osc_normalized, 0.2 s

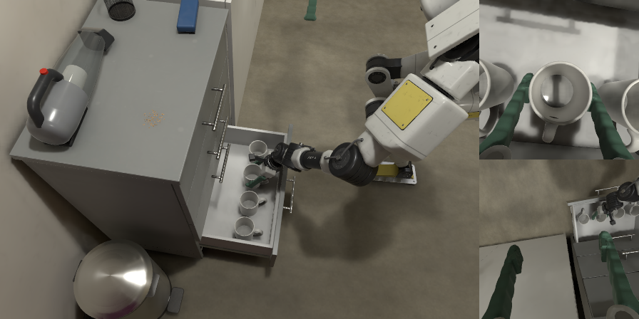R 522 19 825, -2 0 -100, 0 100 0, 124. L 646 300 170, 49 -1 -87, -2 -100 0, 79. Camera 567 977 1521, 9 -48 -87, -98 -17 -1

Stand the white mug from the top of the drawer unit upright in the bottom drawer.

[0.000, 0.000, 0.000, 0.000, 0.000, 0.000, -1.00, 0.004, 0.000, -0.041, 0.000, 0.000, 0.000, -0.12]
